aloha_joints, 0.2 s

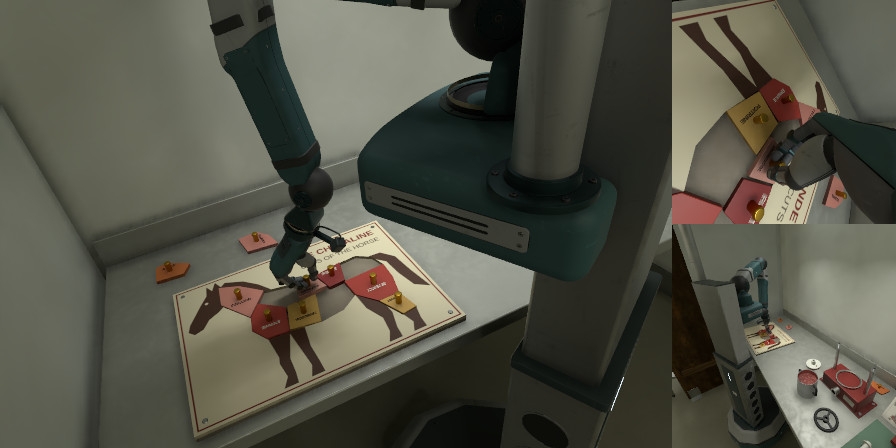R joints -20 68 125 -36 -43, 387 109 43, 6 -42 -91, 53 78 -32, 10, tips 17 33 125, 24 55 126, 6 59 125. Torso joints 828. Base. Camera -165 519 637, 60 -56 -57, -75 -65 -14
[-0.356, 1.179, 2.190, -0.634, -0.755, 0.10, 0.017, 0.033, 0.125, 0.024, 0.055, 0.126, 0.006, 0.059, 0.125, 0.828, 0.000, 0.000, 0.000]

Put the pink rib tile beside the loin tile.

[-0.353, 1.127, 2.227, -0.624, -0.757, 0.34, 0.016, 0.020, 0.125, 0.024, 0.070, 0.126, 0.006, 0.072, 0.125, 0.828, 0.000, 0.000, 0.000]
